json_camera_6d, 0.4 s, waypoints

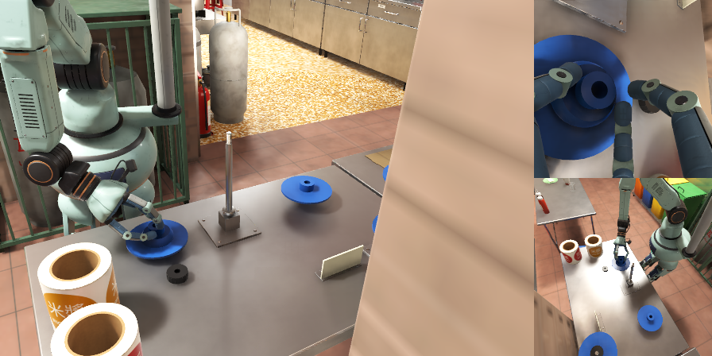R -250 108 954, 78 55 31, 17 29 -94, 38, tips 0 -51 147, 12 7 147, -13 8 147. Camera 659, 4 -86 -51
{"arm": {"position": [-0.250, 0.108, 0.954], "rotation": [0.609, -0.782, -0.131, 0.166, 0.288, -0.943], "gripper": 0.038, "thumb": [0.000, -0.051, 0.147], "index": [0.012, 0.007, 0.147], "middle": [-0.013, 0.008, 0.147]}}

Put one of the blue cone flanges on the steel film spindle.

{"arm": {"position": [-0.255, 0.114, 0.955], "rotation": [0.626, -0.735, -0.260, 0.077, 0.390, -0.917], "gripper": 0.026, "thumb": [0.000, -0.050, 0.146], "index": [0.004, 0.002, 0.147], "middle": [-0.005, 0.003, 0.147]}}
